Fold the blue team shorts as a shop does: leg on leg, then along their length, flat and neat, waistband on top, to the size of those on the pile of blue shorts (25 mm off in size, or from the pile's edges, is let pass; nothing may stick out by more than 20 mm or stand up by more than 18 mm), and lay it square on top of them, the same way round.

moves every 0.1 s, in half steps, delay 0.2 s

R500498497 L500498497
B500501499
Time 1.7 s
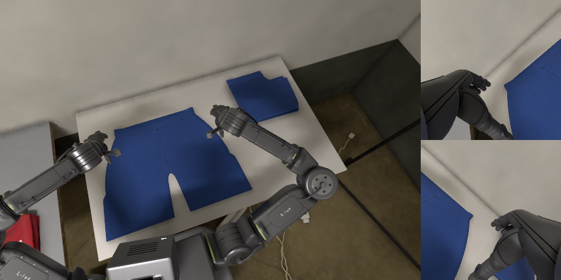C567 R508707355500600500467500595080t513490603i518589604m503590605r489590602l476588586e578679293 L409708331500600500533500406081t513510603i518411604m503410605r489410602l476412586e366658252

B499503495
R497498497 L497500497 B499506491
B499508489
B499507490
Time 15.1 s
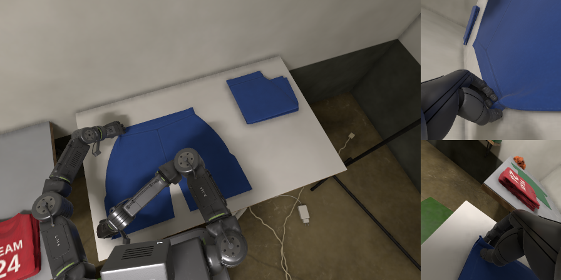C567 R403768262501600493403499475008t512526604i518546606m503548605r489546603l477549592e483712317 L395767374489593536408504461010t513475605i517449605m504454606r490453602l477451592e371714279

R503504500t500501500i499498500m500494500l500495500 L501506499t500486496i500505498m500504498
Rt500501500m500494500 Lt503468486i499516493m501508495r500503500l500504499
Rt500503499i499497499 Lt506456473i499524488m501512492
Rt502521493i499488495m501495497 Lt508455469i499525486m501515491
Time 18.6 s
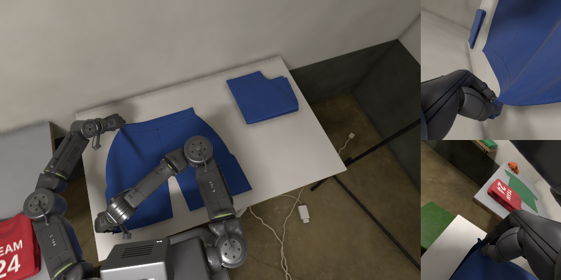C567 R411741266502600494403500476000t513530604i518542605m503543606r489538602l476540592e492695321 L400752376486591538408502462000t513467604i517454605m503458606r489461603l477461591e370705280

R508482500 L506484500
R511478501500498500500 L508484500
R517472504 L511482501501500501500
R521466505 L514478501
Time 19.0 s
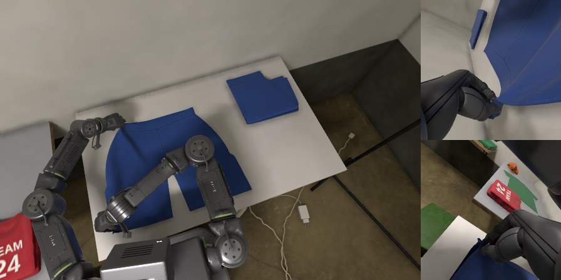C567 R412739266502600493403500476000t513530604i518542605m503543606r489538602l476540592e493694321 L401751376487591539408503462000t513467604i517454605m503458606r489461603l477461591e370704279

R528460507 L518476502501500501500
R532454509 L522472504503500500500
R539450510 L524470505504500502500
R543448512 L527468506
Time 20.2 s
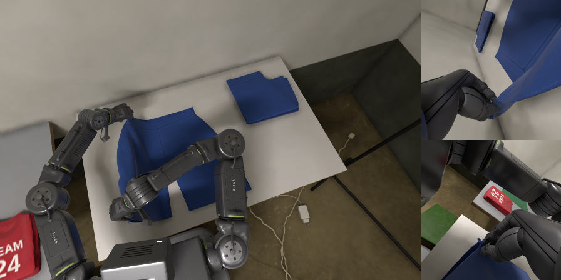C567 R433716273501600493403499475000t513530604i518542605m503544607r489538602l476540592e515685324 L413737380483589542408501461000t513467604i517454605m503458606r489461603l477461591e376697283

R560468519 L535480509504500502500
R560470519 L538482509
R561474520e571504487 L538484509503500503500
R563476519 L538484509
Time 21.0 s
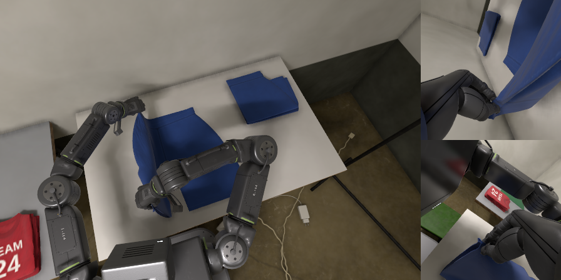C567 R455706281501600493403499475000t513530604i518542605m503544607r489538602l476540592e539686320 L426731384482587545408501461000t513467604i517454605m503458606r489461603l477461591e386692288

R552492515 L531494507503500503500
R545494514 L527496506
R535496509 L520498504
R528498507 L515498502
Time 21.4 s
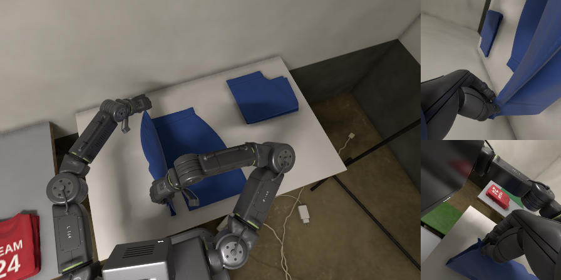C567 R466704285501600493403499475000t513530604i518542605m503544607r489538602l476540592e552686314 L433730387480587546408500461000t513467604i517454605m503458606r489461603l477461591e392692290

R518498505 L511498501
R510498502 L507498499
R504498499
hold
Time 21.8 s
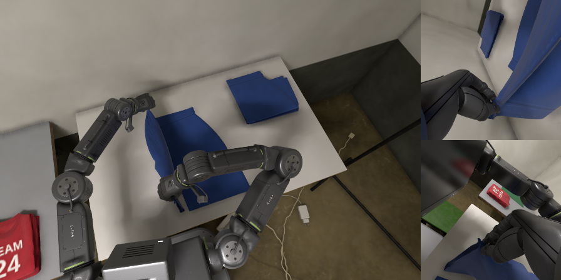C567 R471704287501600493403499475000t513530604i518542605m503544607r489538602l476540592e558689311 L436730388480587546408500461000t513467604i517454605m503458606r489461603l477461591e396692291

hold
hold
hold
R497498497 L496498496
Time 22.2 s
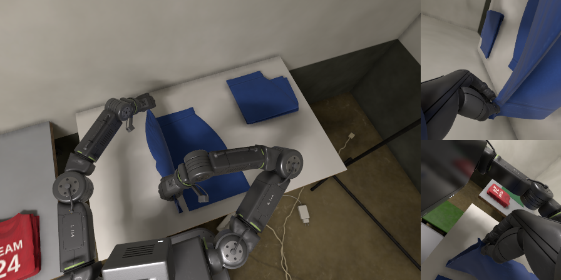C567 R471704287502600493403500475000t513530604i518542605m503544607r489538602l476540592e559689311 L436730388480587546408500461000t513467604i517454605m503458606r489461603l477461591e396692291

R496498496
hold
R496500496
hold
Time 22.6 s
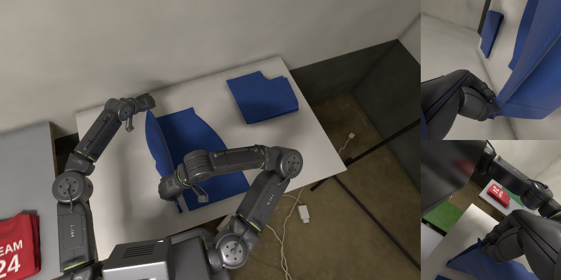C567 R471703287502600493403500475000t513530604i518542605m503544607r489538602l476540592e559689311 L436730388480587546408500461000t513467604i517454605m503458606r489461603l477461591e396692291

hold
hold
hold
hold
hold
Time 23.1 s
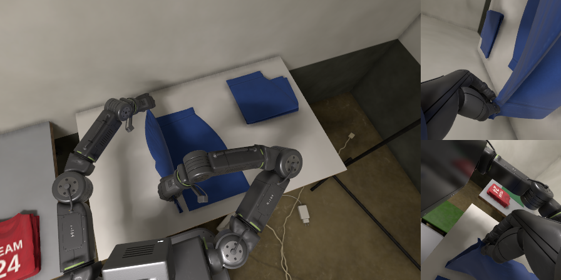C567 R471704287502600493403500475000t513530604i518542605m503544607r489538602l476540592e558689311 L436730388480587546408500461000t513467604i517454605m503458606r489461603l477461591e396692291

hold
hold
hold
hold
L497498497
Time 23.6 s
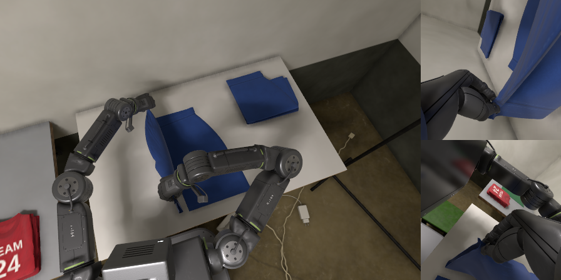C567 R471704287502600493403500475000t513530604i518542605m503544607r489538602l476540592e558689311 L436730388480587546408500461000t513467604i517454605m503458606r489461603l477461591e396692291

R497498497 L496498496
R494498497 L490498495500498500500 B500500498
R492498497 L486498494 B499499496
R490498498500498500500 L482498495501496501500 B499498495
R489498497500496500500 L478498493 B499498494
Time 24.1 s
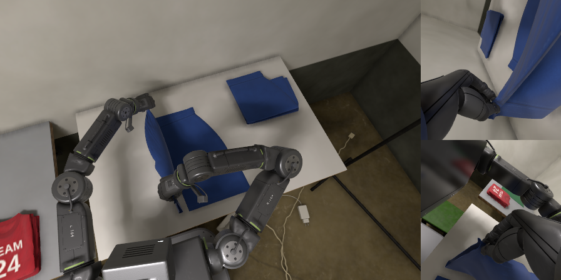C567 R470704287502600493403500475000t513530604i518542605m503544607r489538602l476540592e558689311 L435730388480587546408500461000t513467604i517454605m503458606r489461603l477461591e395692291

R486498499500496500500 L472498493500496500500 B499498492
R480500499500496500500 L464498493500496500500 B499498490
R477500499500494500500 L461498490501494499500 B499497489
R476500497500494500500 L457498491501494499500e471494491 B498496487
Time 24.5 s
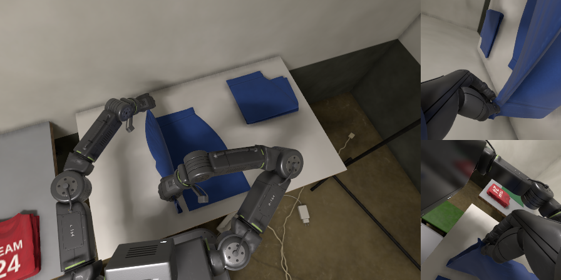C567 R471703287502600492403500475000t513530604i518542605m503544607r489538602l476540592e559688310 L436730388480586546408500461000t513467604i517454605m503458606r489461603l477461591e395692291

R473498497500494500500 L452498489500494500500 B498496486
R473498497500494500500 L448498490500494500500 B498496485
R469498498500492500500 L441498489500492500500 B498496484
R465498500500492500500 L435500488500492500500 B498496482
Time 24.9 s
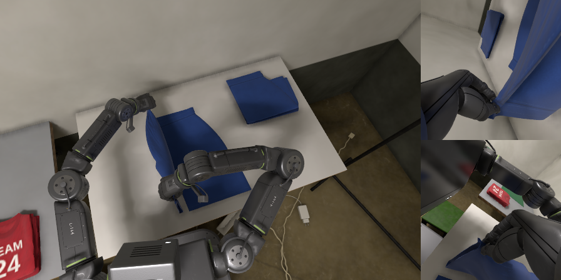C567 R471704287502600492403500476000t513530604i518542605m503544607r489538602l476540592e560688310 L436730388480586547408500461000t513467604i517454605m503458606r489461603l477461591e393691292

R463498498501490501500 L434498487500490500500 B497495481
R463500498501490501500e462494518 L431498487500490500500 B497495480
R463500498500490500500e462492518 L430498485500490500500 B497494480
R460498498500490500500 L426498486500490500500e457494479 B497494479
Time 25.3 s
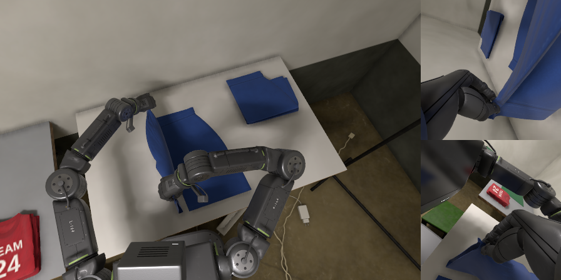C567 R471703287502600492403500476000t513530604i518542605m503544607r489538602l476540592e560687308 L436730388481586547408500461000t513467604i517454605m503458606r489461603l477461591e391691293

R459498499500490500500 L421498488500490500500 B497494478
R459498499501490501500 L420498486500490500500 B497494477
R456500499500490500500 L417498486499488501500 B497494477
R456500499500488500500 L416498484499488501500 B497494476
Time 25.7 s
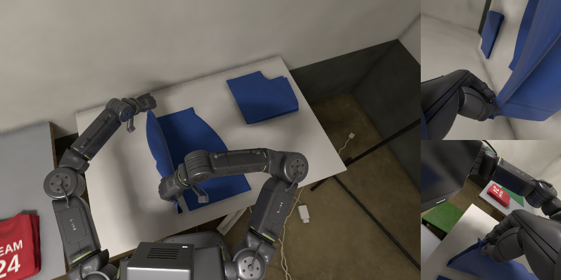C567 R471703286502600492403500476000t513530604i518542605m503544607r489538602l476540592e561685305 L437730388481586547408501461000t513467604i517454605m503458606r489461603l477461591e390690293

R453498499500488500500 L416498484500488500500 B497494476
R453498499501488501500 L413498484500488500500e455498474 B496494476
R455498498501488501500 L413498484500488500500e456496472 B496493476
R455498498501488501500 L413498484500488500500 B497493475
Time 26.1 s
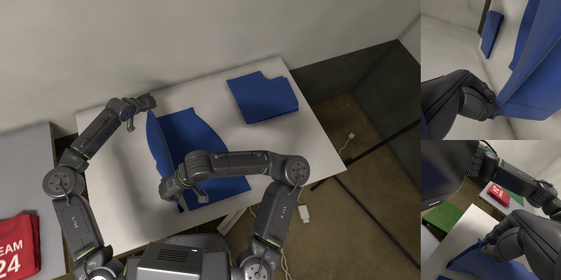C567 R471704287502600492403500476000t513530604i518542605m503544607r489538602l476540592e562685303 L437730388481586547408500461000t513467604i517454605m503458606r489461603l477461591e389690294

R456498499500488500500 L416498484500488500500 B497494475
R456500502500488500500 L416500487499488501500 B496494475
R455500501500490500500 L414498486500488500500 B496493476
R458500498501490501500 L416496484501488501500 B497493477
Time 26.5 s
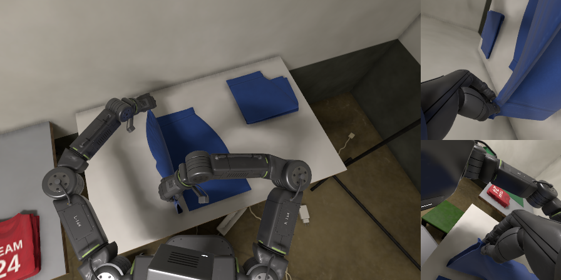C567 R471703286502600492403500476000t513530604i518542605m503544607r489538602l476540592e562685299 L437730388481586547408501461000t513467604i517454605m503458606r489461603l477461591e389689294

R460498498501490501500 L419496485501490501500e462500473 B497494477
R459498499501488501500 L420498486499490501500 B497494477
R459498499500490500500 L423500486500490500500 B497494478
R460500498500490500500 L426498486500488500500 B497495479
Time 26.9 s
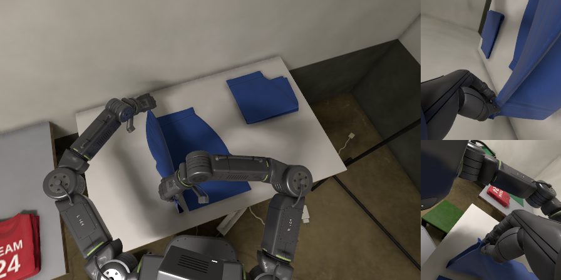C567 R471703286502600492403500476000t513530604i518542605m503544607r489538602l476540592e562684293 L437730388481586547408500461000t513467604i517454605m503458606r489461603l477461591e390690293

R463500498500490500500e461494508 L428496486500488500500 B497495479
R465498500501490501500 L431496487500490500500 B497495480
R467498500501492501500 L435498488500492500500 B498495481
R470498497500492500500 L441498489501492501500 B498495483
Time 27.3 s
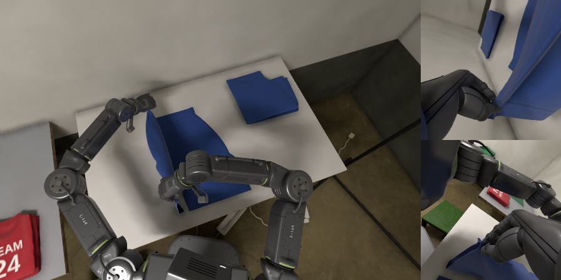C567 R471704286502600492403500476000t513530604i518542605m503544607r489538602l476540592e562684290 L436730387481586546408500461000t513467604i517454605m503458606r489461603l477461591e391691293

R472500499500492500500 L442498490499492501500 B498496484
R473498497500492500500 L448498490499492501500e481500482 B498496485
R473498497501494501500 L451496490500492500500e482498484 B498496486
R477498499501494501500 L457498491501494501500e484498485 B498497487
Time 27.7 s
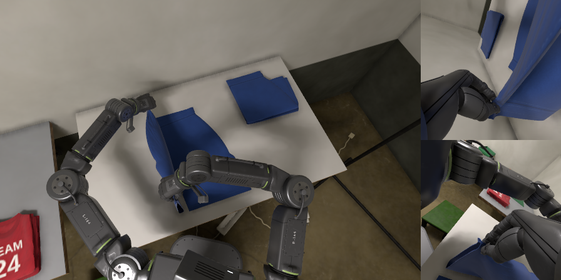C567 R471704287502600492403500476000t513530604i518542605m503544607r489538602l476540592e561683286 L436730387481586547408500461000t513467604i517454605m503458606r489461603l477461591e392692292

R482498498 L462498491501494501500 B498497489
R483498499500496500500 L466498493 B499497490
R487500498500496500500 L472498493500496500500 B499498492
R490500498500496500500 L479498495500496500500 B499499493
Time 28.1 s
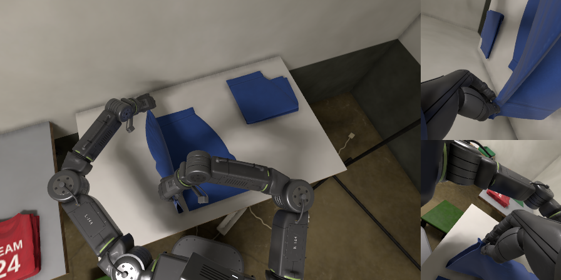C567 R471703286501600492403499476000t513530604i518542605m503544607r489538602l476540592e561683283 L436730387480586547408500461000t513467604i517454605m503458606r489461603l477461591e393692292

R492498497 L482498495 B499499495
R493498495 L488496495 B500499497
R497498497 L493496495
hold
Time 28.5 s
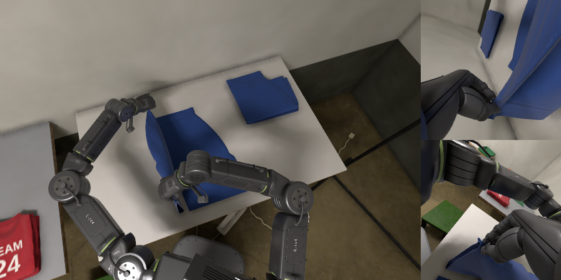C567 R471704286502600492403500476000t513530604i518542605m503544607r489538602l476540592e560684282 L436730387480586546408500461000t513467604i517454605m503458606r489461603l477461591e393693291

hold
hold
hold
hold
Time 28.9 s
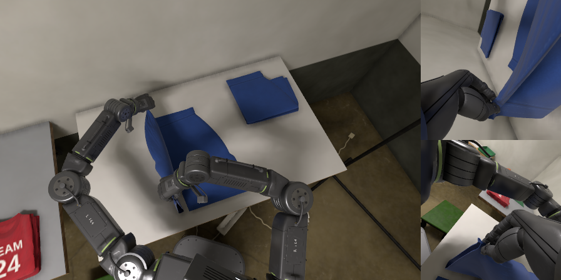C567 R470704287502600492403500476000t513530604i518542605m503544607r489538602l476540592e560683282 L435730387480586546408500461000t513467604i517454605m503458606r489461603l477461591e393693291

hold
hold
hold
hold
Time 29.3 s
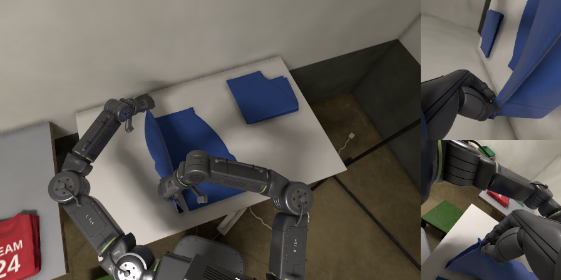C567 R470704286502600492403500476000t513530604i518542605m503544607r489538602l476540592e560683282 L435730387480586546408500461000t513467604i517454605m503458606r489461603l477461591e393693291

hold
hold
R506500497 L503498497
R509500498501500501500e510492496 L506498497
R516500499e516486494 L510498499499500501500
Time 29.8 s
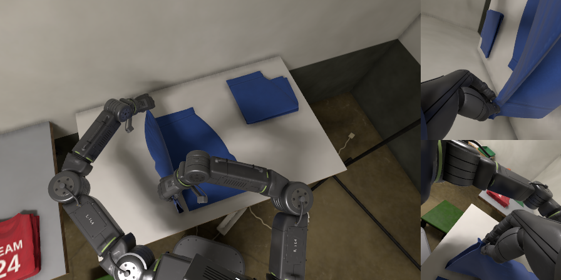C567 R470704286502600492403500476000t513530604i518542605m503544607r489538602l476540592e560683282 L435730387480586546408500461000t513467604i517454605m503458606r489461603l477461591e393693291

R521498502i496473483e522486491 L514496501
R529500506500500503500e529488490 L518498502499498501500
R535500509e535486488 L521498505499498501500
R543502512500498506500e540486485 L527500506498498504500
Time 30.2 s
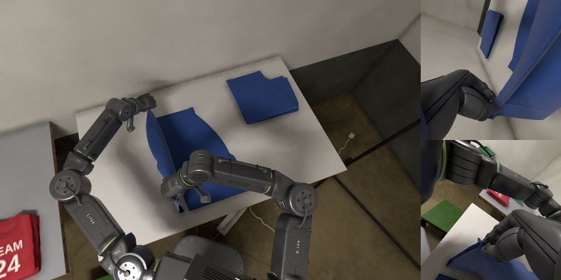C567 R473704287501600493403499476000t513530604i518542605m503544607r489538602l476540592e563682281 L437730388480587546408499461000t513467604i517454605m503458606r489461603l477461591e394692292

R550504514500498506500e545492484 L531500507498498504500
R560506516498498507500e550504484 L535502509498498504500
R566508519498500507500 L539504510498496504500
R567514520498500507500 L541506509497496506500
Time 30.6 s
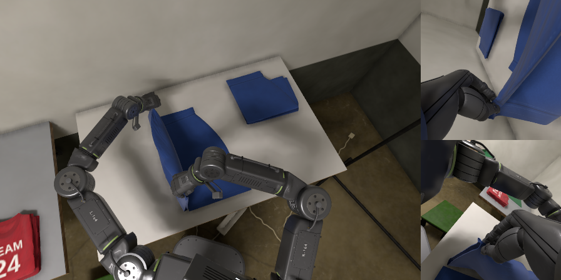C567 R482705290497600492403495475000t513530604i518542605m503544607r489538602l476540592e573680277 L442730390477587544409497459000t513467604i517454605m503458606r489461603l477461591e398691296

R567516520498498507500 L539508510497496506500
R566520519498498507500 L539510510497498506500
R564522517497498508500 L539510510498498504500
R564524517 L539512510498498504500
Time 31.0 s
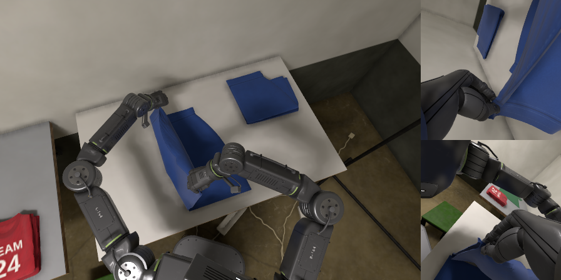C567 R494708295492599491404490474000t513530604i518542605m503544607r489538602l476540592e583686275 L449732392474587542410493457000t513467604i517454605m503458606r489461603l477461591e404690300

R563526516498498507500e544534480 L538514509497496506500
R561528517498500507500e536530481 L536516507497496506500
R560532516497500508500e537522478 L536516507498496507500
R557536516498498507500e535518476 L535518509
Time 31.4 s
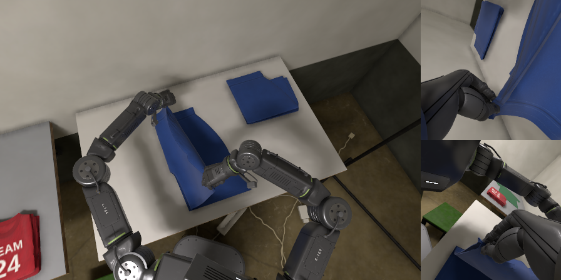C567 R503712298488599490405485474000t513530604i518542605m503544607r489538602l476540592e589691272 L455735394471587540411490456000t513467604i517454605m503458606r489461603l477461591e409690303

R554536515498498507500e531516477 L533518510498498504500
R554540515498498507500 L532520509497498506500
R552540515498500507500 L531522507497496506500
R550542514498500507500 L529522506497496506500
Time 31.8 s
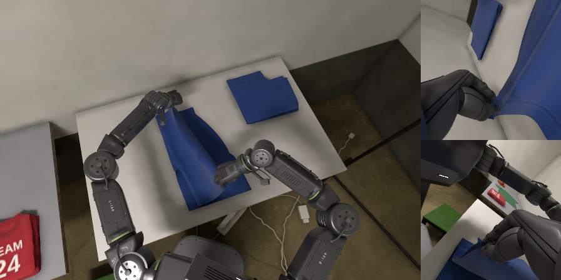C567 R513719301483598488406480474000t513530604i518542605m503544607r489538602l476540592e596695268 L461738396467587538412487455000t513467604i517454605m503458606r489461603l477461591e416691306

R547546514498500507500 L529524506498496504500e542506516
R545548511498498507500 L527526506498498504500e542508516
R542550511498498507500 L527528506497498506500e545510514
R539552510498498507500 L524530505497498506500
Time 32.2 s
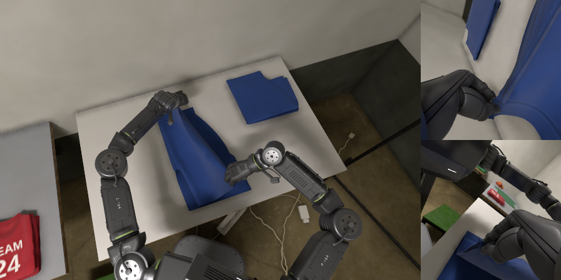C567 R523728305478597486407475473000t513530604i518542605m503544607r489538602l476540592e601702264 L466743398463586535414482453000t513467604i517454605m503458606r489461603l477461591e424692310

R536552510498500507500e509526489 L521528505497496506500
R532548509498500507500e508516490 L518526502498496504500
R527544506498500507500e503512497 L515524502498498504500
R522538504498498504500 L513522499498498504500
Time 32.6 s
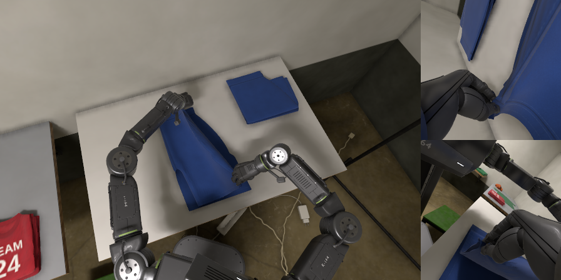C567 R529736307474595485408471473000t513530604i518542605m503544607r489538602l476540592e603707262 L470748399460586532415479452000t513467604i517454605m503458606r489461603l477461591e429694311

R517534504498498504500 L511520501
R513528502 L508514500500498503500
R508522500500500503500 L506510500
R506514500 L501506499
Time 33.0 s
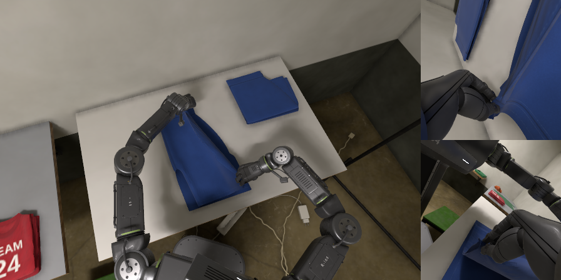C567 R533744308470594483410467473000t513531604i518542606m503544607r489538602l476540592e603710261 L472753400458585531416476451000t513467604i517454605m503458606r489461603l477461591e435697313

R504508499 L502504496
hold
L500500497499500501500
hold
